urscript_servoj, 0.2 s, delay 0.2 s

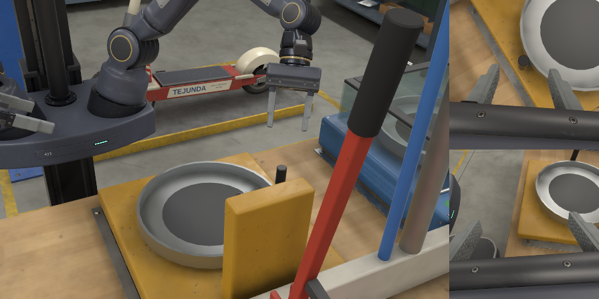R joints 8 21 6 90 37 79 65, 456 -105 1143, -8 85 -52, 98 16 11, 110. L joints 37 26 25 73 -1 57 123, 586 371 1085, 46 -33 -82, -58 -81 0, 61. Torso joints 526. Camera 1354 -161 1645, -74 37 -56, 43 90 3
servoj([0.1390, 0.3668, 0.1024, 1.5709, 0.6393, 1.3803, 1.1368]) # right
rq_move(0) # right
servoj([0.6482, 0.4589, 0.4294, 1.2741, -0.0226, 0.9895, 2.1388]) # left
rq_move(114) # left
set_torso([0.526])

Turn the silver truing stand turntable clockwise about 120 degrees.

halt
